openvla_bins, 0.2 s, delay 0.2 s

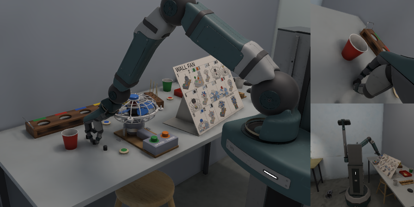R -230 136 1168, -2 93 37, -85 -21 48, 2, tips 15 33 124, 17 57 125, 6 44 70. Base. Camera 580, 2 -93 -37

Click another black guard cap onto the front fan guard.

135 107 115 128 128 128 1 128 128 128 128 128 128 128 128 127 128 128 128
